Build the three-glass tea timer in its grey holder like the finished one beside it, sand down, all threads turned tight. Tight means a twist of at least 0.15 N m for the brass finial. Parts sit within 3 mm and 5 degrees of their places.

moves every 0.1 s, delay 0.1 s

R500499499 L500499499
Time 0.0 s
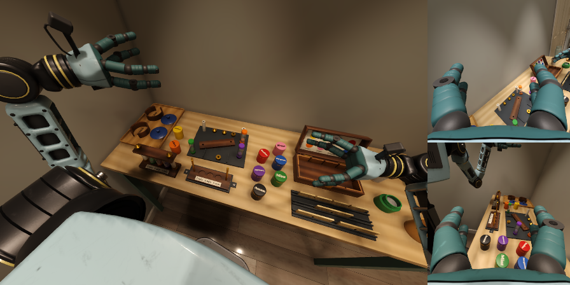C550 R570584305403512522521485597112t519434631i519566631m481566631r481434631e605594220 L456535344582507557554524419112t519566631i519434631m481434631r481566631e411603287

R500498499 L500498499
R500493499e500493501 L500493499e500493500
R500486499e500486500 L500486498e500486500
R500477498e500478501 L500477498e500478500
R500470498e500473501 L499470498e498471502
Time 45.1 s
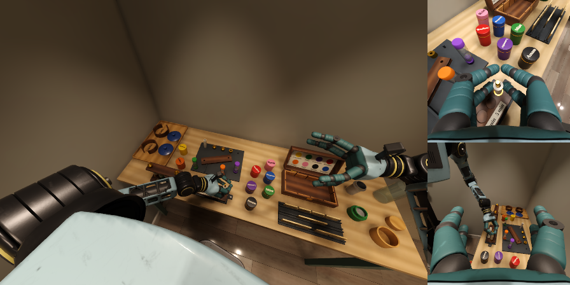C550 R570584305403512522521485597112t519434631i519566631m481566631r481434631e605594220 L513659318575562523529501404001t519511629i519494629m481485632r481514631e406603274

Lt500511502i500485503m500494500r500508500
Lt500512502i500484502m500491500r500510500
Lm500491500r500510500
Lt500504500m500495500r500505500
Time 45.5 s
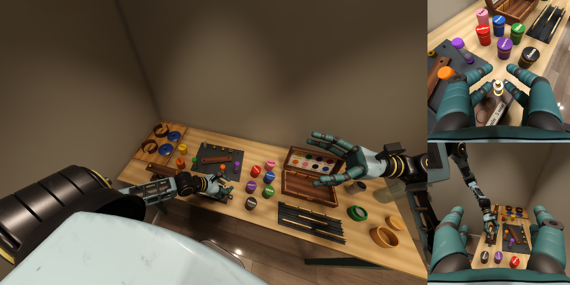C550 R570584305403512522521485597112t519434631i519566631m481566631r481434631e604594220 L513660318575562523529501404025t519521631i519480631m481479631r481521631e406603274

hold
hold
L500493499
L500483499
L500468499500497500500
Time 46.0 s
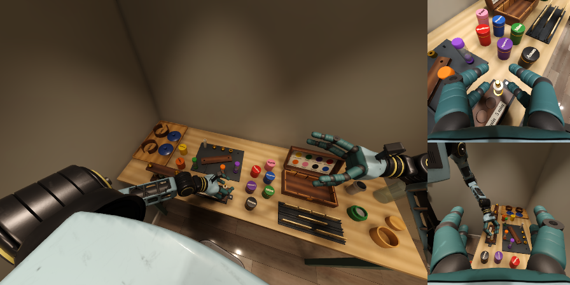C550 R570584305403512522521485597112t519434631i519566631m481566631r481434631e604594220 L514659318575562523529501404032t519524631i519476631m481476631r481524631e406603274

L500454500500492501500
L501449504500486502500
L502452511500482502500
L503463520499480502500
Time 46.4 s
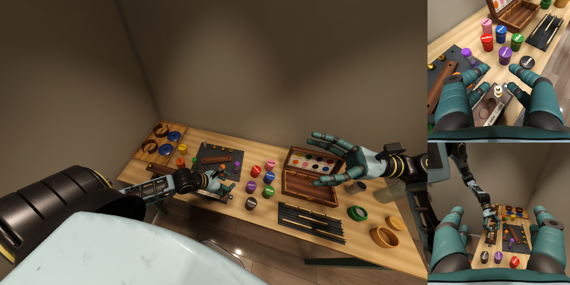C550 R570584305403512522521485597112t519434631i519566631m481566631r481434631e605594220 L514648318573563527534501406032t519524631i519476631m481476631r481524631e405604270

L505477531499478502500
L507492542498477502500e544525496
L510505552498477502500e550525504
L511515558498477502500e553522511
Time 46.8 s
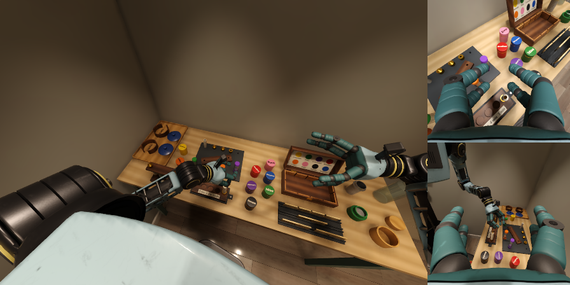C550 R570584305403512522521485597112t519434631i519566631m481566631r481434631e604594221 L515639327564565541554501416032t519524631i519476631m481476631r481524631e415611265

L512521562499477502500e556519516
L512524563499477502500e557515519
L513526563498478502500e558510522
L512526563498478502500e558506525
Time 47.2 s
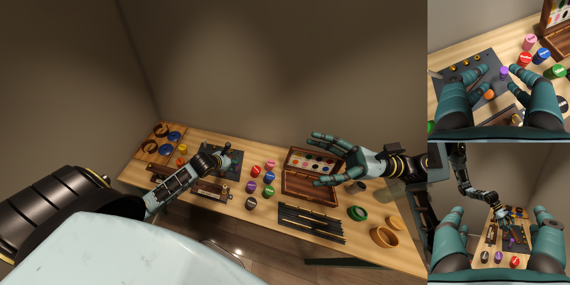C550 R570584305403512522521485597112t519434631i519566631m481566631r481434631e604594220 L518645346551567554573500431032t519524631i519476631m481476631r481524631e431617269

L513526563498478501500e559500529
L512527562498478501500e559495531
L511527560498477501500e558490533
L510527553498479501500
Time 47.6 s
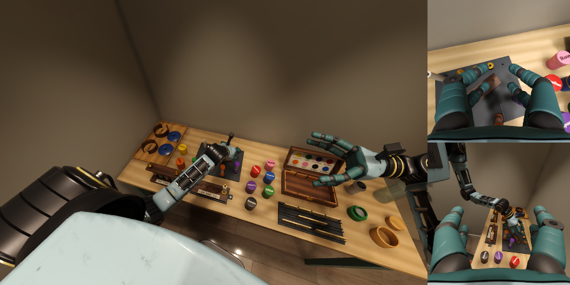C550 R570584305403512522521485597112t519434631i519566631m481566631r481434631e604594220 L522653366536570562587500450032t519524631i519476631m481476631r481524631e448618277

L509527544498481501500
L507526533499485501500
L504525523499488501500
L502521514500491500500
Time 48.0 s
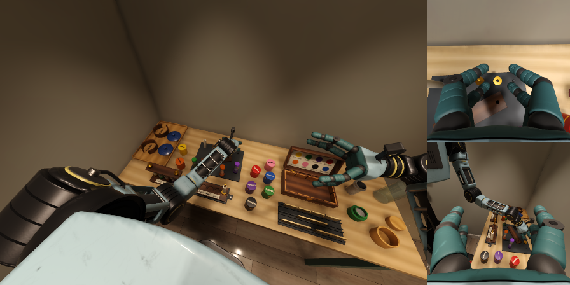C550 R569584305403512522521485597112t519434631i519566631m481566631r481434631e604594220 L525662381521572567595500470032t519524631i519476631m481476631r481524631e463614286

L500514507500495500500
hold
hold
hold
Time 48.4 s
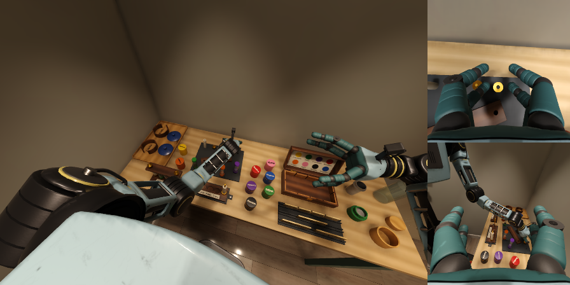C550 R569584305403512522521485597112t519434631i519566631m481566631r481434631e604594220 L525667384516572568597500477032t519524631i519476631m481476631r481524631e468611289

hold
L499507500
L499514500
L498520500
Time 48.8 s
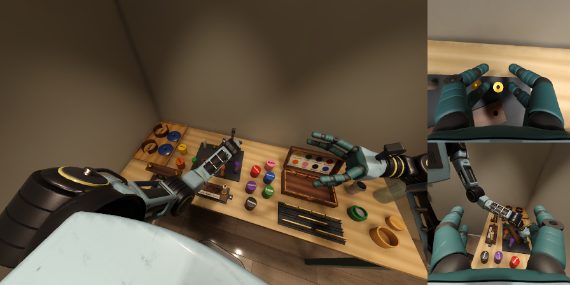C550 R569584305403512522521485597112t519434631i519566631m481566631r481434631e604594220 L525668385516572568597500477032t519524631i519476631m481476631r481524631e469611289

L498522500
L498521499
L498517499
L499511499
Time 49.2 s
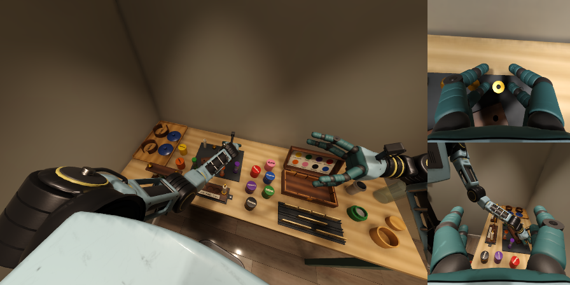C550 R569584305403512522521485597112t519434631i519566631m481566631r481434631e604594220 L525675385516572568597500477032t519524631i519476631m481476631r481524631e470609291

hold
hold
hold
hold
Lt500495500i500505500m500505500r500495500
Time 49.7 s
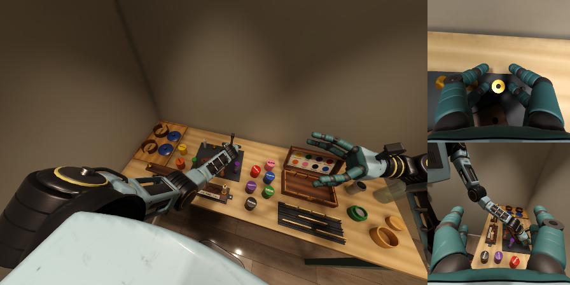C550 R569584305403512522521485597112t519434631i519566631m481566631r481434631e604594220 L525677385516572568597500477032t519524631i519476631m481476631r481524631e471608292

L498499499
Lt500495500m500505500
Lt500495500i500505500m500505500r500495500
Lt500495500i500505500m500505500r500495500
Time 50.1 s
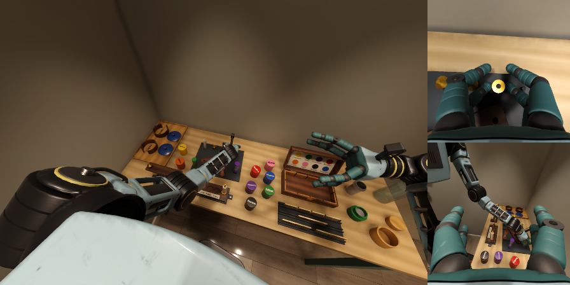C550 R569584305403512522521485597112t519434631i519566631m481566631r481434631e604594220 L525677385516572568597500477022t519519631i519480631m481481631r481519631e471608292

Lt500498500i500502500m500502500r500498500
Lt500498499i500504498m500505498r500496498
Li500504498m500506497r500494497
Lt500496498i500506498m500508497r500492497
L499499499t500497499m500508498r500492498
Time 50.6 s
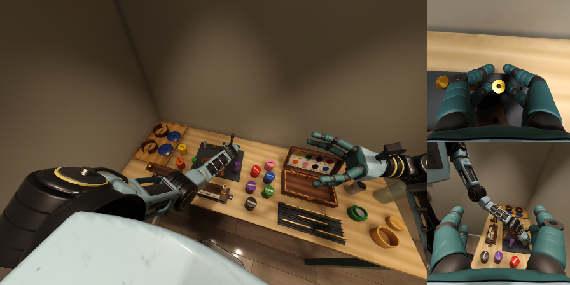C550 R569584305403512522521485597112t519434631i519566631m481566631r481434631e604594220 L525677385516572568597500477012t519515630i519486630m481483631r481518631e471609292

L499497499
L499488499
L498477498
L492465493500502500500
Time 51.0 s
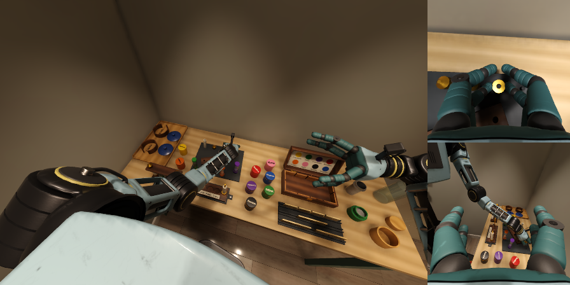C550 R569584305403512522521485597112t519434631i519566631m481566631r481434631e604594220 L525676385516572568597500477006t519512629i519490629m481483631r481517631e471609292

L486459485500504500500e474517479
L475459473500506500500e462521470
L468463463500507500500e454521464
L460470454500508500500e449519459
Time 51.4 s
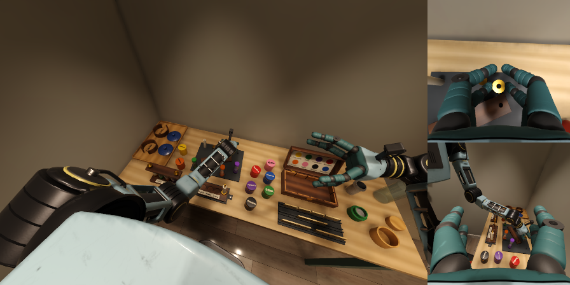C550 R569584305403512522521485597112t519434631i519566631m481566631r481434631e604594220 L521664380518572567596500473006t519512629i519490629m481483631r481517631e464614285

L456476450500508500500e446514457
L454481448500507500500e444508456
L453483447500507500500
L453484447500507500500
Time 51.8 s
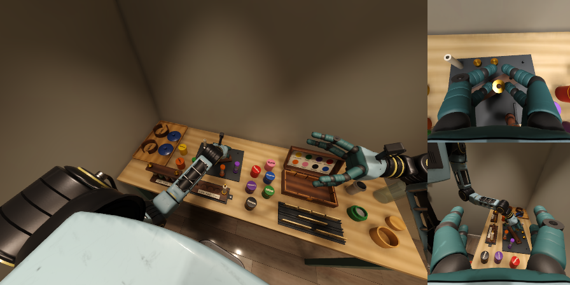C550 R570584305403512522520485597112t519434631i519566631m481566631r481434631e604594220 L508657366524572565594500466006t519512629i519490629m481483631r481517631e448619272

L453484447500507500500
L454485448500507500500e443484457
L455485449500506500500e444478459
L458486453500506500500
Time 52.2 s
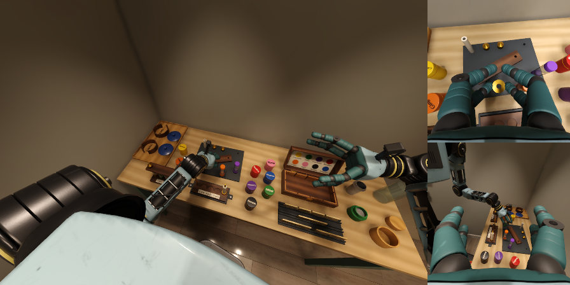C550 R570584305403512522520485597112t519434631i519566631m481566631r481434631e604594220 L494652350529572563591500459006t519512629i519490629m481483631r481517631e430617258

L463487458500505500500
L469490465500504501500
L476492472500503501500
L484495482
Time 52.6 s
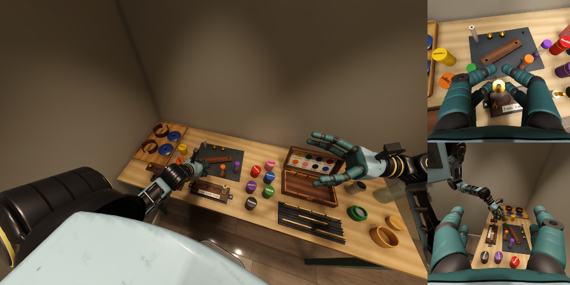C550 R570584305403512522521485597112t519434631i519566631m481566631r481434631e605594220 L483648337532572562589500454006t519512629i519490629m481483631r481517631e416609247

L491497490500501500500
hold
hold
hold
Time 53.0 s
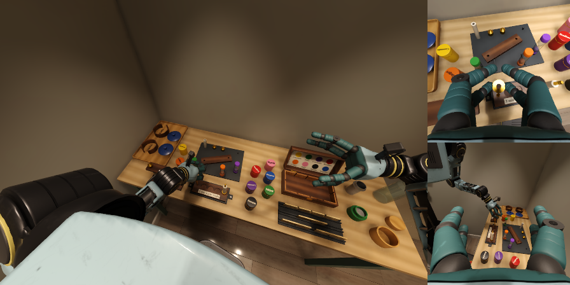C550 R570584305403512522521485597112t519434631i519566631m481566631r481434631e604594221 L480647334533572561588500453006t519512629i519490629m481483631r481517631e411605243

hold
L498500497
L497501496
L495502493
L494503491
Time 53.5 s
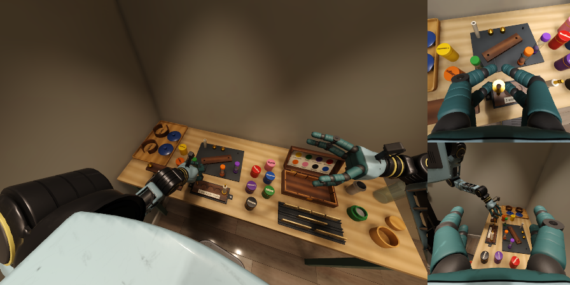C550 R570584305403512522521485597112t519434631i519566631m481566631r481434631e604594220 L480647333533572561588500453006t519512629i519490629m481483631r481517631e411605243

L494504491
L495505492
L497506494
L498507496
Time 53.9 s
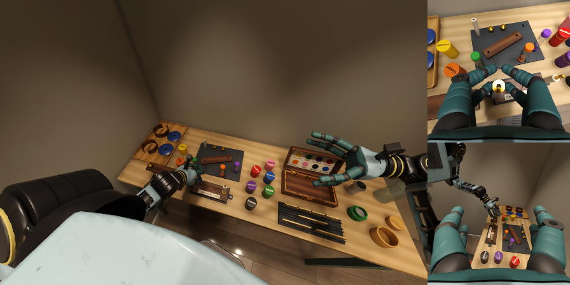C550 R570584305403512522521485597112t519434631i519566631m481566631r481434631e605594221 L479649331533572561588500453006t519512629i519490629m481483631r481517631e410603240

L499508498e498499502
L499508499e498500503
Le498500503
hold
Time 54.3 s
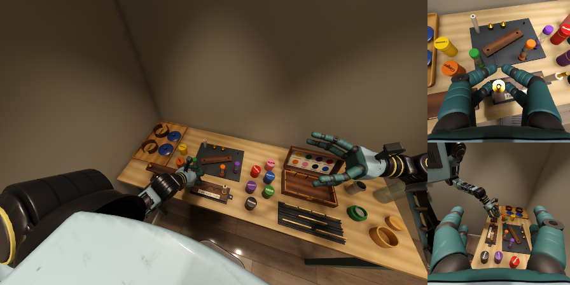C550 R570584305403512522521485597112t519434631i519566631m481566631r481434631e604594221 L478651331533572561588500453006t519512629i519490629m481483631r481517631e410603240

hold
hold
L499509499
L499518499
L499529499
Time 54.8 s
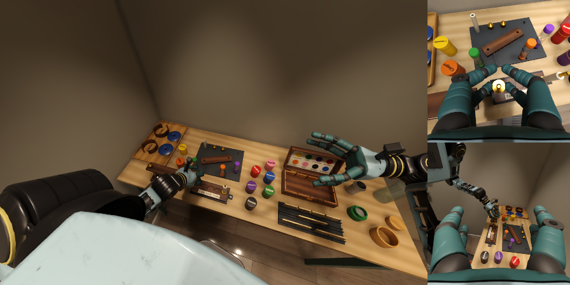C550 R570584305403512522521485597112t519434631i519566631m481566631r481434631e605594221 L478652331533572561588500453006t519512629i519490629m481483631r481517631e410603240

L500536499
L499540499
L500539499
L499535499
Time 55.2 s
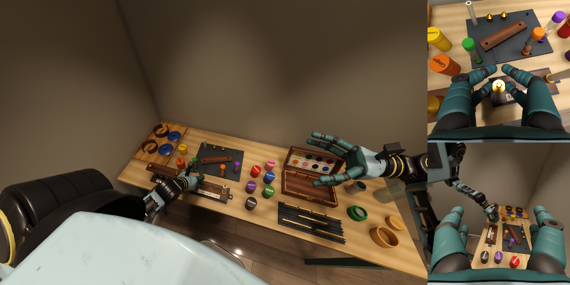C550 R570584305403512522521485597112t519434631i519566631m481566631r481434631e605594220 L478662331533572561588500453006t519512629i519490629m481483631r481517631e413604240

L499530498
L499524499
L499519499
hold
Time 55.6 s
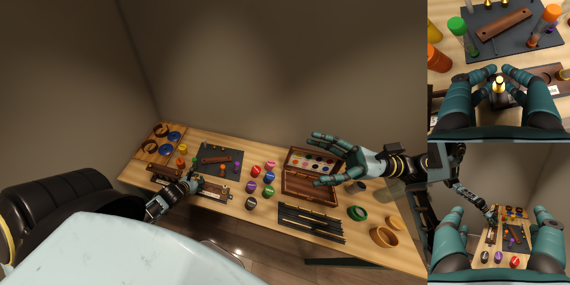C550 R570584305403512522521485597112t519434631i519566631m481566631r481434631e604594220 L478672331533572561588500453006t519512629i519490629m481483631r481517631e416607240

L499506499
hold
hold
hold
hold
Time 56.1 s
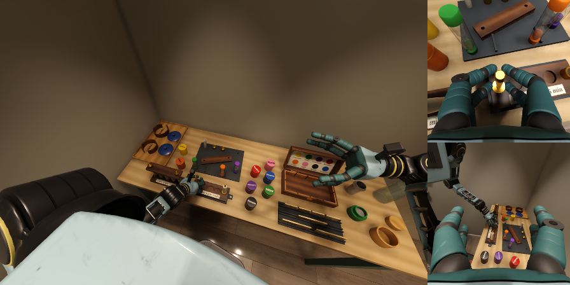C550 R570584305403512522521485597112t519434631i519566631m481566631r481434631e604594221 L478675331533572561588500453006t519512629i519490629m481483631r481517631e417607240

Lr500493498
Lt500503501i500497501m500504499r500496499
Lt500508502i500491502m500498500r500502500
Lt500511502i500487502m500493500r500506500
Lt500510501m500493500r500507500
Lt500506500m500494500r500506500
Lm500497500r500503500
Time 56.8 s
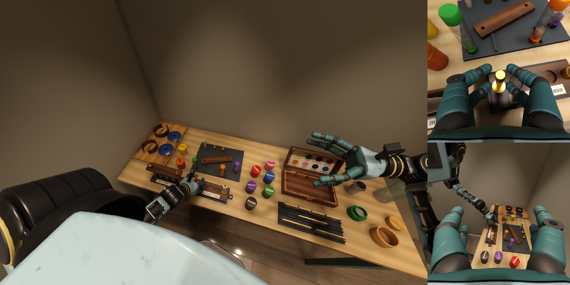C550 R570584305403512522521485597112t519434631i519566631m481566631r481434631e604594221 L478675331533572561588500453026t519522631i519480631m481479631r481522631e417607240

Li500498500
L500498499
L500487499e493497502
L499474499
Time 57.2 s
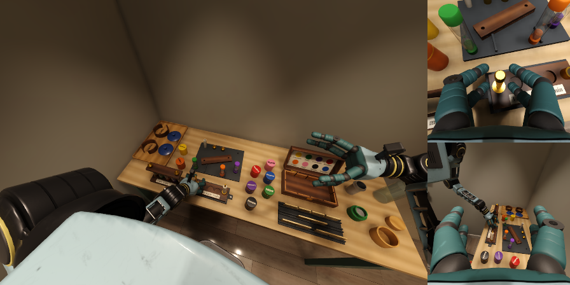C550 R570584305403512522521485597112t519434631i519566631m481566631r481434631e604594220 L478675331533572561588500453032t519524631i519476631m481476631r481525631e417607240

L499456499501501500500
L499443499502502499500
L500435502
L500434506502502498500e480489507
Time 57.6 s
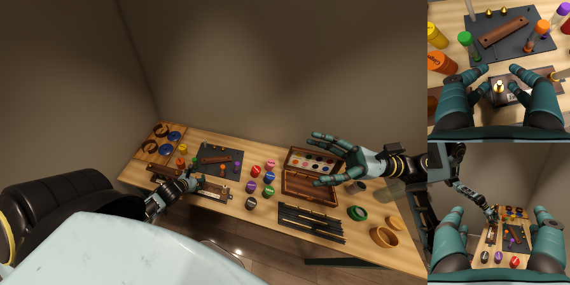C550 R570584305403512522521485597112t519434631i519566631m481566631r481434631e605594220 L478662331533571562588500452032t519524631i519476631m481476631r481525631e413605240

L502442517503502499500e484496519
L504454529503502498500
L505471545503502499500
L507485558503502498500
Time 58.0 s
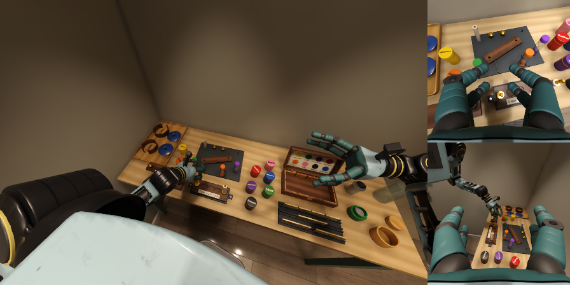C550 R570584305403512522521485597112t519434631i519566631m481566631r481434631e605594221 L479645336536569563587500451032t519524631i519476631m481476631r481525631e408603244

L507497568503502498500e508515562
L508503572503502498500e511512564
L508506574503502498500e514509564
L508507574503502498500e518506562
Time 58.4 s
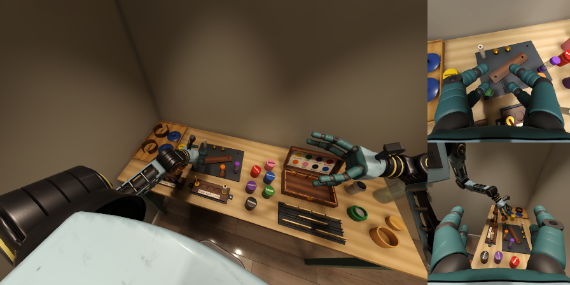C550 R570584305403512522521485597112t519434631i519566631m481566631r481434631e604594220 L482644356538567564586500449032t519524631i519476631m481476631r481525631e410607261

L508508574503502499500e521502560
L507510572503502499500e524499558
L507513566503502499500e525497552
L506516557503501498500e524496544
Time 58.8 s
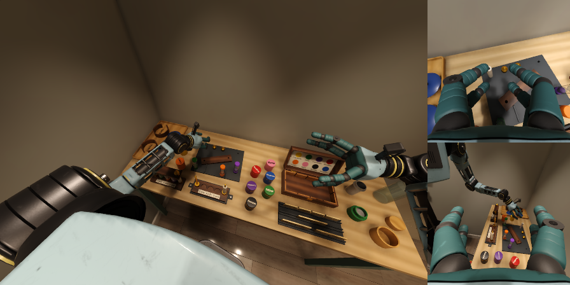C550 R570584305403512522521485597112t519434631i519566631m481566631r481434631e605594220 L485647379541565564585500447032t519524631i519476631m481476631r481525631e416609280

L504520543503501498500e522497533
L502521529
L501517515
hold
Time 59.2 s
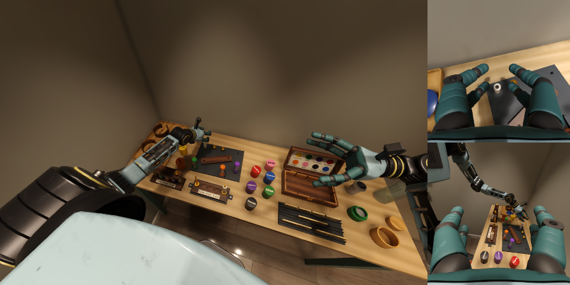C550 R570584305403512522521485597112t519434631i519566631m481566631r481434631e604594220 L486653393543562565584500446032t519524631i519476631m481476631r481525631e422608291

hold
hold
hold
hold
L500507499t500498499i500503499m500504499r500496499
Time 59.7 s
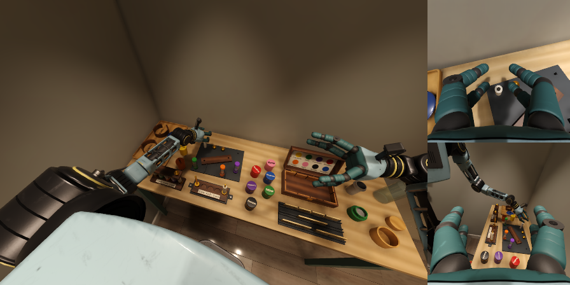C550 R570584305403512522521485597112t519434631i519566631m481566631r481434631e604594220 L486655394543562566584500446032t519524631i519476631m481476631r481525631e424608293

L500515499t500496499i500507499m500508498r500493498
L500521499t500498500i500502500m500503500r500497500
L500523499t500496500i500505499m500506499r500495499
L499521499t500501501i500497501m500497501r500502501
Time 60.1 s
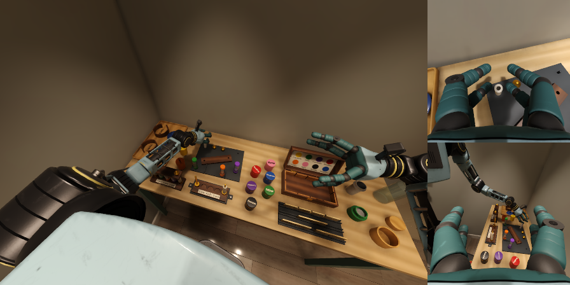C550 R570584305403512522521485597112t519434631i519566631m481566631r481434631e604594220 L486659394543562566584500446025t519521630i519480630m481480630r481520630e425608293

L499518498
Li500497501r500503501
L500506498
hold
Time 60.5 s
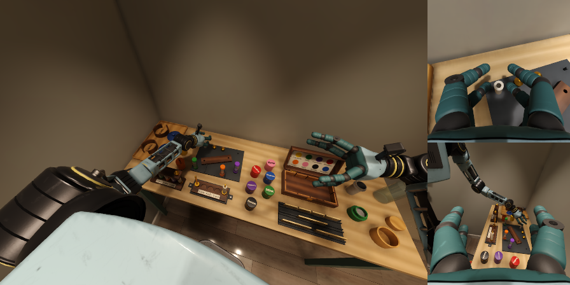C550 R570584305403512522521485597112t519434631i519566631m481566631r481434631e604594220 L486664394543562566584500446028t519522631i519478631m481478631r481522631e427609293

L500500499
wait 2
Lt500495500i500510500m500505500r500495500
hold
Lt500495500i500505500m500505500r500495500
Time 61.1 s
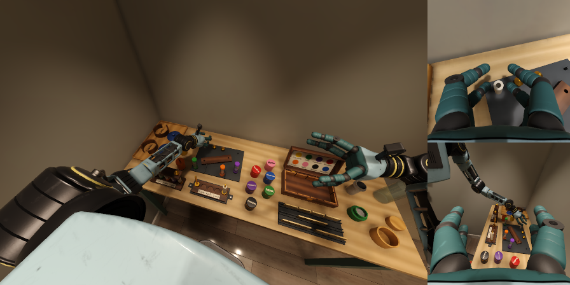C550 R570584305403512522521485597112t519434631i519566631m481566631r481434631e604594220 L486665394543562566584500446027t519522631i519479631m481478631r481522631e427609293

Lt500495500i500505500m500505500r500495500
Lt500495500m500505500r500495500
Lt500497500i500501500m500503500r500497500
Lt500497499i500505498m500505498r500495498
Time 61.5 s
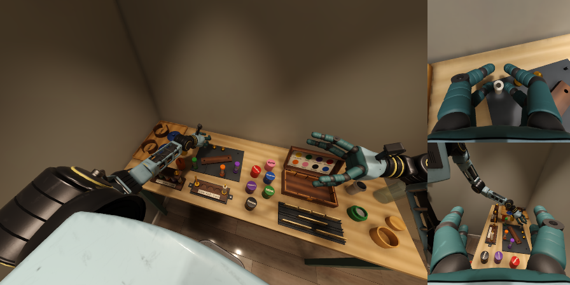C550 R570584305403512522521485597112t519434631i519566631m481566631r481434631e604594220 L486665394543562566584500446012t519515631i519487631m481484631r481516631e427609293

Lt500497498i500506497m500506497r500494497
L499493499t500496498i500507497m500508497r500492497
L499481498500501500500i500505499
L499468493500502500500t500498500
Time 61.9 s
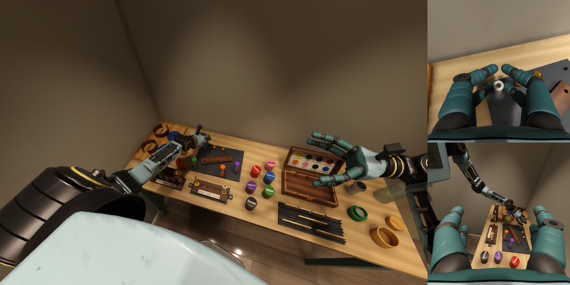C550 R570584305403512522521485597112t519434631i519566631m481566631r481434631e604594220 L486665394543562566584500446003t519511630i519492629m481485631r481515631e427609293

L498458483500504500500r500493498
L497456468500506500500i500501500
L496459453500508500500e459489476
L495466440500509500500e456487469
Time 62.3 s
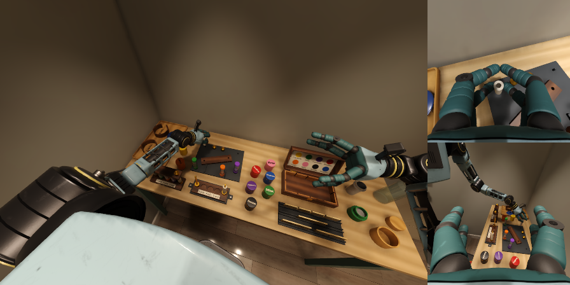C550 R570584305403512522521485597112t519434631i519566631m481566631r481434631e604594220 L486654390545562564582500443000t519509630i519494629m481486631r481515631e421608290

L495472432500509500500t500503501i500494502m500503500r500497500e456485463
L494477428500509500500e459483459
L494480426500508500500i500494502m500504500r500496500e463481456
L494481426500508499500
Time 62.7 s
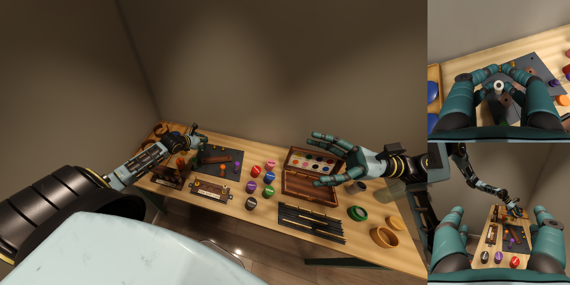C550 R570584305403512522520485597112t519434631i519566631m481566631r481434631e605594220 L484645371550562560577500436004t519511630i519491630m481485631r481515632e408604279

L494482426500508499500m500505499r500494499
L495483429500508499500m500506499
L495484435500507500500r500493498
L495486444500506500500
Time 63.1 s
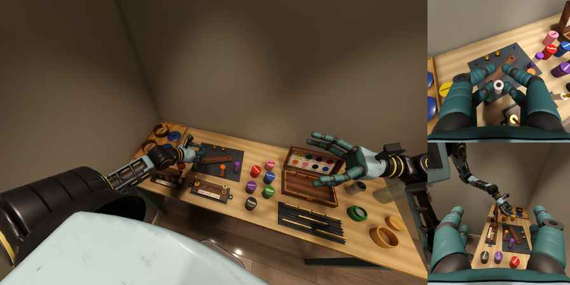C550 R570584305403512522520485597112t519434631i519566631m481566631r481434631e605594220 L482639349555562556572500430008t519512631i519488631m481485632r481515632e398597265

L496488455500505500500m500507498
L497492467r500492497
Lm500508497
L499498490
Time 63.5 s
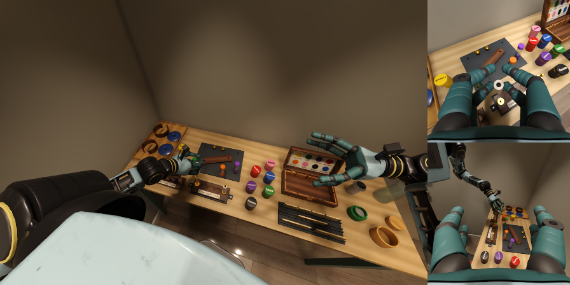C550 R570584305403512522521485597112t519434631i519566631m481566631r481434631e605594221 L481635334558562553568500426008t519512631i519488631m481485632r481514632e393591254

L500499496500501500500m500509496r500491496
hold
Lm500509496
L499499499m500510496r500490496
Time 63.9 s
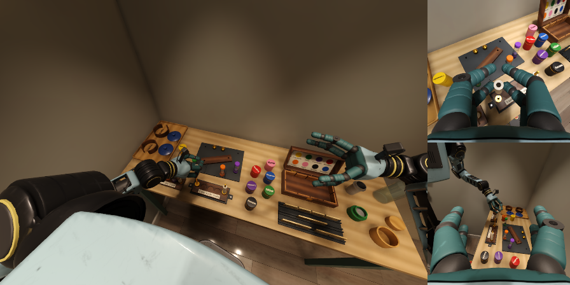C550 R570584305403512522521485597112t519434631i519566631m481566631r481434631e605594220 L481635332558562552567500426008t519512631i519488631m481486632r481514632e393590252

hold
L499500498m500511496r500489496
L498501497
L496502496
L494502494m500512495r500488495
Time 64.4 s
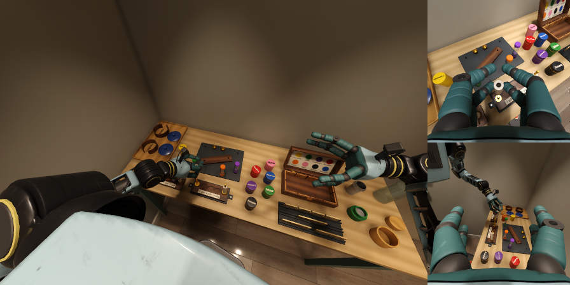C550 R570584305403512522521485597112t519434631i519566631m481566631r481434631e605594220 L481635332558562552567500425008t519512631i519488631m481486632r481514632e393589252

L493503493
L493504493
L494505495m500513495r500487495
L496506497
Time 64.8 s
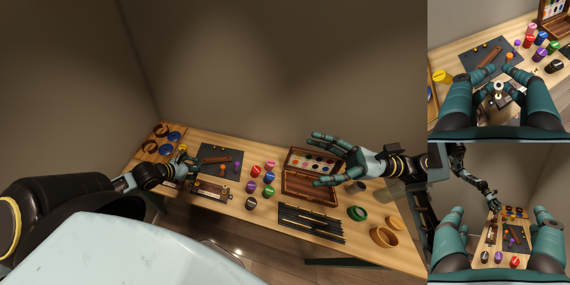C550 R570584305403512522521485597112t519434631i519566631m481566631r481434631e605594220 L479636330558562552567500425008t519512631i519488631m481486632r481514632e392587250

L498507498
L499508499r500486495e500501503
L500507499m500514494
Lr500486494
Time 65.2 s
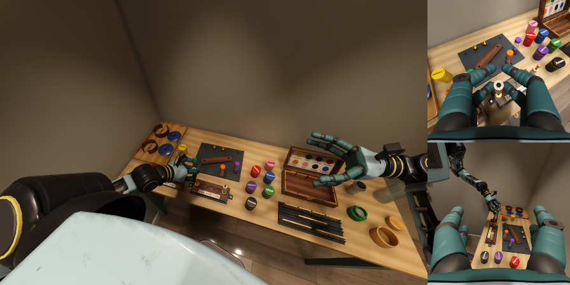C550 R570584305403512522521485597112t519434631i519566631m481566631r481434631e605594220 L478638330558562552567500425008t519512631i519488631m481486632r481514632e392587250

Lr500485494
Lm500515494
hold
Lr500484494
Lr500484493
L500504499m500516493
L500511499r500483493
